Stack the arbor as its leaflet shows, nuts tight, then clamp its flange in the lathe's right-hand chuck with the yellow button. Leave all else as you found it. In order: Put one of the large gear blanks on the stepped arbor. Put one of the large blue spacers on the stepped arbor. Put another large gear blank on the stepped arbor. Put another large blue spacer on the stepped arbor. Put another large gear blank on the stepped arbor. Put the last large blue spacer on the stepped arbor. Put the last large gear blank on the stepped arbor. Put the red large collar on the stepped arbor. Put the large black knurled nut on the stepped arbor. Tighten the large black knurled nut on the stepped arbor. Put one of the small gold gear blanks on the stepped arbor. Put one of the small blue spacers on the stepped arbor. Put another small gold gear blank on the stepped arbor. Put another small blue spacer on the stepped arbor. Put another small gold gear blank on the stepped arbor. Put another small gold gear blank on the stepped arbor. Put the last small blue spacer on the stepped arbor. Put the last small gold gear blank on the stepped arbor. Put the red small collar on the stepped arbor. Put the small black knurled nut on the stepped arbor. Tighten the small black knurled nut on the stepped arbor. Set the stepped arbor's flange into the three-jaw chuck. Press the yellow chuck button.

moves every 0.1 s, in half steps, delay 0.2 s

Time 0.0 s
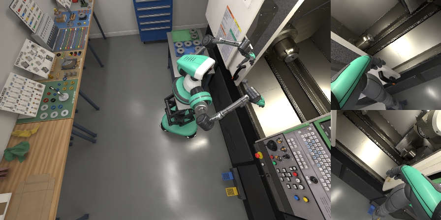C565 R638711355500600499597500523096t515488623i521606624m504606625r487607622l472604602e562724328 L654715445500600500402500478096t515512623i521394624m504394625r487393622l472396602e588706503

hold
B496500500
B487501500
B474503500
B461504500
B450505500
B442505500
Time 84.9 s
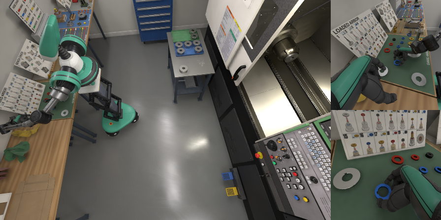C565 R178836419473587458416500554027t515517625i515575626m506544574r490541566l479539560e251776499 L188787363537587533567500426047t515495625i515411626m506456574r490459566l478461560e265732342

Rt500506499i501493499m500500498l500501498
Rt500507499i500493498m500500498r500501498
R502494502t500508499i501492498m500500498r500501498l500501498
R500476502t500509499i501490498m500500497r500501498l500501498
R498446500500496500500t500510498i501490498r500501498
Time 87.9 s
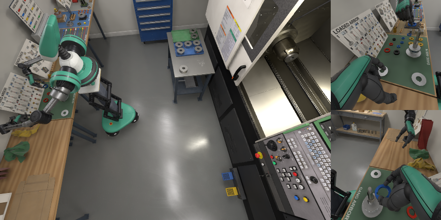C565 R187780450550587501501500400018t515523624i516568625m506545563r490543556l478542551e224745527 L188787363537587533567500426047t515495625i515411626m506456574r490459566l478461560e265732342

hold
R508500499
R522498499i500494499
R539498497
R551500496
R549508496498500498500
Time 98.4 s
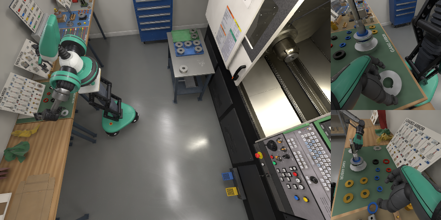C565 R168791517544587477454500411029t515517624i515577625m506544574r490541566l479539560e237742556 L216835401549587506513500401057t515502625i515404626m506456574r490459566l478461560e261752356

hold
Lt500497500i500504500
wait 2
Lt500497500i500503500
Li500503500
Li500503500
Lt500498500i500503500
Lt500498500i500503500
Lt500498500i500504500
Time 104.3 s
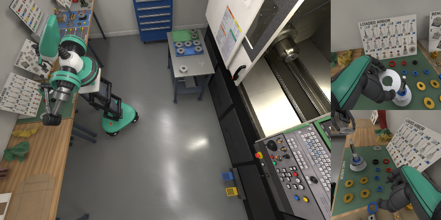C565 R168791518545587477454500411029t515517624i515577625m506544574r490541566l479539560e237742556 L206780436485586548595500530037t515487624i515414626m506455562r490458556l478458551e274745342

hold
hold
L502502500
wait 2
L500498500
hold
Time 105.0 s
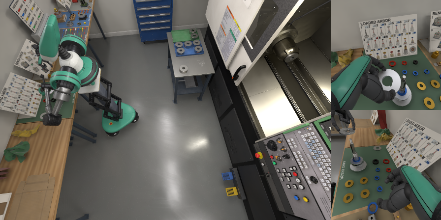C565 R168791517544587477454500411029t515517624i515577625m506544574r490541566l479539560e237742556 L206780436484586548595500531037t515487624i515414626m506455562r490458556l478458551e274746343

L498498504
L494500515
L488502533
L482504550500502498500e455520539
L476506560e450522546
L480514550e463522542
L488526533e480520528
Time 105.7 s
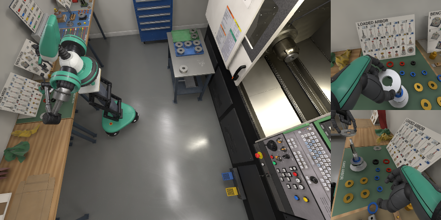C565 R168791517544587478454500411029t515517624i515577625m506544574r490541566l479539560e237742556 L204780442485586548595500530037t515487624i515414626m506455562r490458556l478458551e269749348

L496548514
L500564504
L502574498
L502572498500502502500
L502560500
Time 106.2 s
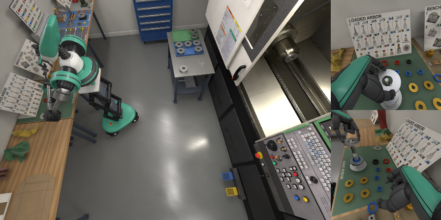C565 R168791517545587477454500411029t515517624i515577625m506544574r490541566l479539560e237742556 L201790450486587548596499530037t515487624i515414626m506455562r490458556l478458551e264755355

R500500500 L500544500500500500500e508508503
L500534500
L500528498
L502526498
L502520500
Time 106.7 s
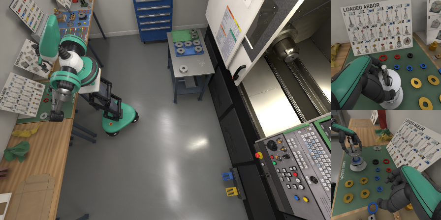C565 R168791517544587477454500411029t515517624i515577625m506544574r490541566l479539560e237742556 L201804450486587548596500529037t515487624i515414626m506455562r490458556l478458551e268759356

L502510500
L500502500
hold
hold
hold
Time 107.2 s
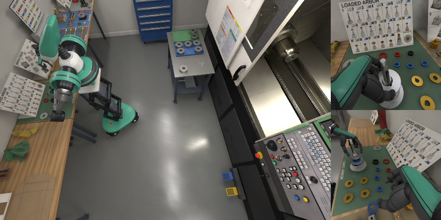C565 R168791517545587477454500411029t515517624i515577625m506544574r490541566l479539560e237742556 L201808450486587548596500529037t515487624i515414626m506455562r490458556l478458551e269760356

hold
hold
L500498500
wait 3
L500502498
L500506498
L500510500
L500512500
L500514500
L500512498
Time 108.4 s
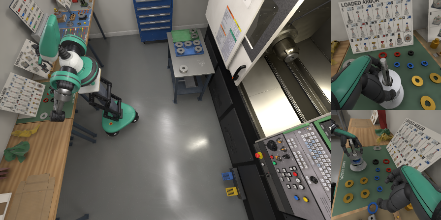C565 R168791517544587477454500411029t515517624i515577625m506544574r490541566l479539560e237742556 L201809450486587548596500529037t516487624i515415626m506455562r490458556l478458551e269760357

L500514500
L498498500
hold
hold
hold
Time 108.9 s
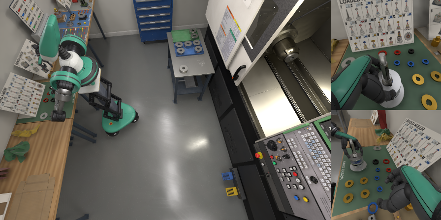C565 R168791517545587477454500411029t515517624i515577625m506544574r490541566l479539560e237742556 L201812450486587548596499529038t516487624i515415626m506455562r490458556l478458551e270761357

hold
hold
L500498500500498502500
L502500500500492502500
L502502502500486502500
L502504502500484500500
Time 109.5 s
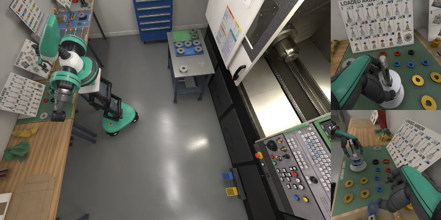C565 R168791517544587477454500411029t515517624i515577625m506544574r490541566l479539560e237742556 L201811449485587548596500530038t515487624i515415626m506455562r490458556l478458551e270761357

L502504500500486500500
L500504500500492500500
hold
hold
hold
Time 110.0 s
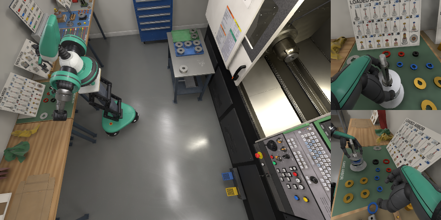C565 R168791517544587477454500411029t515517624i515577625m506544574r490541566l479539560e237742556 L201811450480586546592500540038t514487624i515415626m506455562r490458556l478458551e270764360

L500506500
L500510500
L500514500
L498514500500502500500
L498514500
L500512500
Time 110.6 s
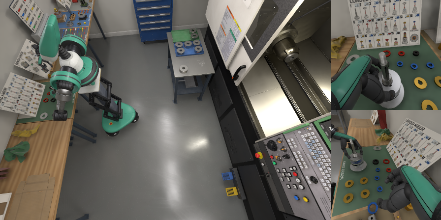C565 R168791517544587477454500411029t515517624i515577625m506544574r490541566l479539560e237742556 L201813450480586546592500540038t514487624i515415626m506455562r490458556l478458551e270765360

L500512500
L500512500
L500512500500502500500
L500512500
L500514500
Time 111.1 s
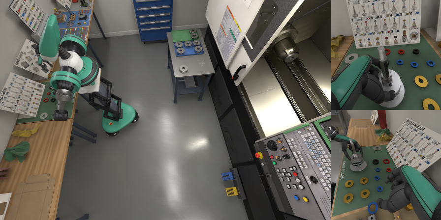C565 R168791517544587477454500411029t515517624i515577625m506544574r490541566l479539560e237742556 L201816450480586546592500539038t514487624i515415626m506455562r490458556l478458551e271765360

L500518500498500498500
L498500502
L498498502
L498498502500500500500
L500500500
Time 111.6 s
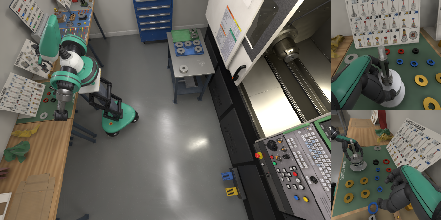C565 R168791517544587477454500411029t515517624i515577625m506544574r490541566l479539560e237742556 L201816450481587546593500537038t516487624i515415626m506455562r490458556l478458551e271765360

hold
hold
R506514503503506504500t500496500i500504500 Lt501485499i501513500m500500501r499500501l500500501
R512532503507514507500 Lt500495500i500506500m500501505r500501504l501502504
R522556505512524514500 Lt500505501i500498500m500503508r500502508l501502506
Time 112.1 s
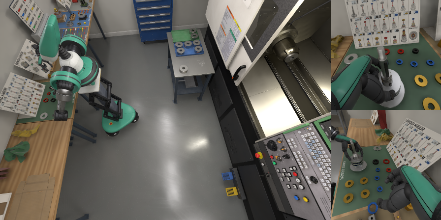C565 R168791517544587477454500411029t515517624i515577625m506544574r490541566l479539560e237742556 L201816450481587546593500537038t515487624i515415626m506455562r490458556l478458551e271765360

R528572505516532518500 L500498500t500509500i500495499m500501508l501502507
R535586508517540522500 L502490496t500510500m500500506r500501505l500501503
R537592507519542525500 L505478489t500509499i500494499m500499505l500500502
R538590505519540523500 L512476467t500503500i500498500r500500502l500500502
R534580502518536520500 L519480444500502500500i500500501
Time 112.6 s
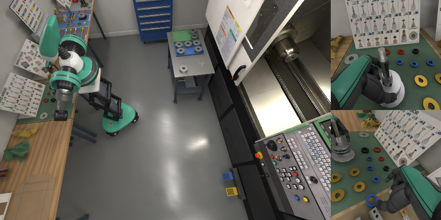C565 R174809519526595480432503427034t515513624i515581625m506544574r490541566l479539560e252744568 L201815449481587546593500537047t515496625i515411625m506456572r490460564l478461558e271765360

R526560501512526516500 L514480417496514500500t500498500i500501500e535442428
R518540500509518511500 L505474400490528501500i500501500e535416418
R508520499 L485468393486542502500e530400421
L473466394484552502500
R500502500500500502500 L467464395482558502500
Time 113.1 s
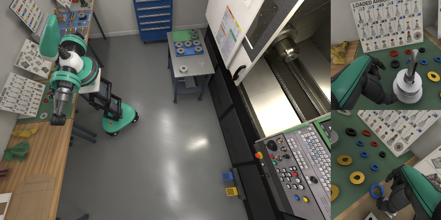C565 R179825520508599488416501446034t515513624i515581625m506544574r490541566l479539560e262743574 L204809430486589544597502525048t515496624i515410625m506456574r490460566l478461560e278754346

L467462397481558504500
R500500502500500500500 L468464403483552504500e505422476
R500498500 L469468411485548504500e500440486
L470470416486546502500e497462494
L472470416486546502500e498484498
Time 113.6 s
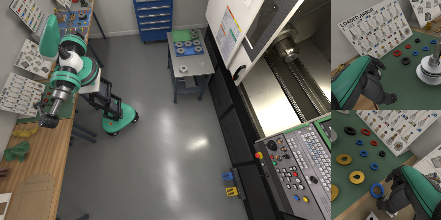C565 R179826520507599488416500446034t515513624i515581625m506544574r490541566l479539560e263743575 L198801407501594533598505481048t515496624i515410625m506456575r490460566l478461560e283730334

L474468416486548502500e494496501
L474470416486550502500e481498506
L476470420485550504500
L480474435488540502500
L487484456492528501500
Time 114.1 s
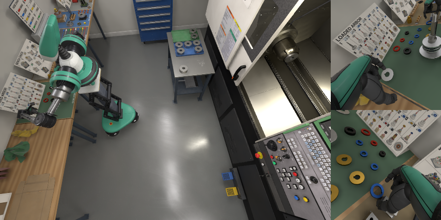C565 R179825520507599488416500446034t515513624i515581625m506544574r490541566l479539560e263743575 L190793382509598516579503439048t515496624i515410625m506456575r490460566l478461560e281725333

L493492477496514501500
hold
hold
hold
hold
R499510496
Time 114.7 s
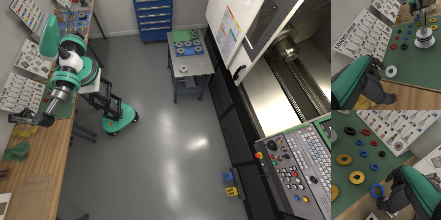C565 R179825520507599488416500446034t515513624i515581625m506544574r490541566l479539560e263743575 L187790373510599510568501427048t515496624i515410625m506456575r490460566l478461560e278725335

R497522490
R496536485e486520484
R494542485
R495536491
R499528496
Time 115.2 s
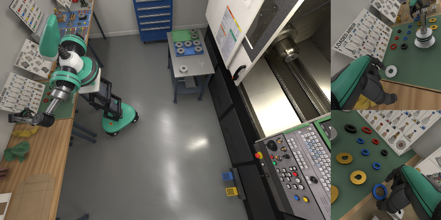C565 R179831518508599488416500446034t515513624i515581625m506544574r490541566l479539560e261745573 L187790373510599510568501427048t515496624i515410625m506456575r490460566l478461560e278725335

R500514500
hold
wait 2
Rt500504500i500497500
Rt500506500i500495500
Ri500495500
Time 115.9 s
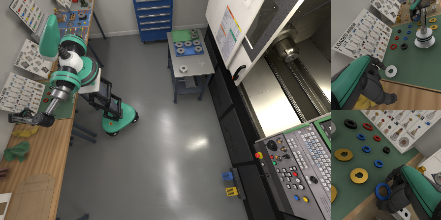C565 R178836517507599488416500446034t515513624i515581625m506544574r490541566l479539560e260749570 L187790373510599510568501427048t515496624i515410625m506456575r490460566l478461560e278725335

Rt500504500i500495500
Rt500501500i500499500
Rt501507499i501492499m500500499r500500499l500500499
Rt501515497i502485497m500500497r500500497l501500497
Rt501520496i502481496
Rt501514498i501487498m500500497r500500497
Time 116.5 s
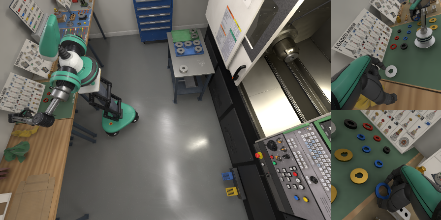C565 R178836517507599488416500446027t515518624i515576625m506544573r490541566l478539559e260749570 L187790373510599510568501427048t515496624i515410625m506456575r490460566l478461560e278725335

Rm500500497r500500497l500500498
Rt501510498i501491498m500500497l500500498
R502506500t501511498i501490498m500500497r500500497l500500498
Rt501512497i501489497m500500497r500500497l500501498
R502502500t501513497i501487497m500500497l500501498
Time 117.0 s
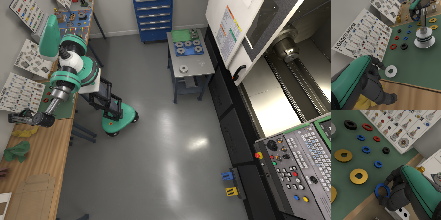C565 R178835517507599488416500446017t516524624i516569624m506544568r490540561l479539555e260748570 L187790373510599510568501427048t515496624i515410625m506456575r490460566l478461560e278725335

R502488500t501514497i501486497m500500497r500501498l500501498
R500466500t501516496i502485496m500501498r500501498l500501498
R498442502t501513497i502488497m500501498
R500428500t500506499i501494499m500501498r500501498l500501498
R500414500t500505499i500495499
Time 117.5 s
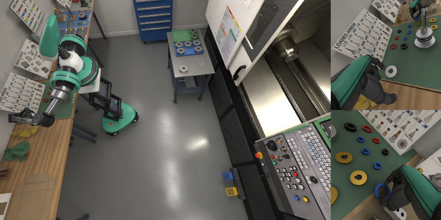C565 R178831517507599488416500446017t516524624i516569625m506544564r490541558l478541552e261747572 L187790373510599510568500427048t515496624i515410625m506456575r490460566l478461560e278725335

R500402500t500507498i500493498
R498390500t501510498i501491498r499501499
R498384498t501512497i501489497
R499380496t501514497i502487497
R501382488500502498500t501516496i502485496r500501500
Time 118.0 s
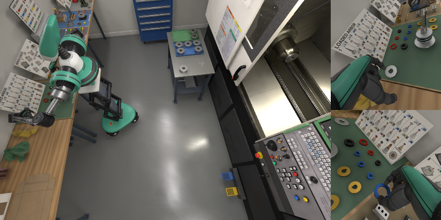C565 R178809517507599489415500447018t515524624i516569625m506545563r490542556l478542551e263736577 L187790373510599510568501427048t515496624i515410625m506456575r490460566l478461560e278725335

R504396468498508498500
R509416445498514500500
R514444417500518500500
R519468396500524498500
R521486384500528498500e444552461
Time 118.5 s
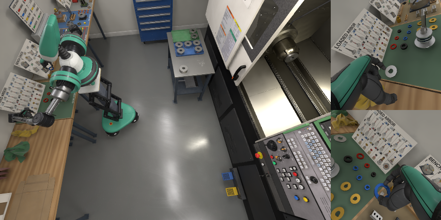C565 R179782511507599488413500451018t515524624i516569625m506545563r490543556l478542551e264727580 L187790373510599510568500427048t515496624i515410625m506456575r490460566l478461560e278725335

R521494380500528500500e436558448
R521498380500528500500
R523500380498530500500
R523498380498530500500
R523498382500528500500
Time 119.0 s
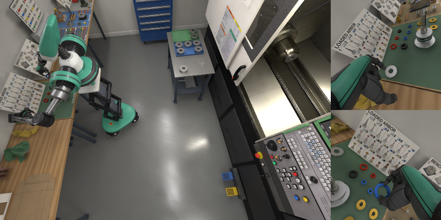C565 R185778480504599487403501476018t515524624i516569625m506545563r490543556l478542551e250741568 L187790373510599510568500427048t515496624i515410625m506456575r490460566l478461560e278725335

R523500382502528500500
R523500380500528500500e444532372
R523500380500530500500e452522367
R523500382500530500500e465514363
R525508384500528500500e479510364
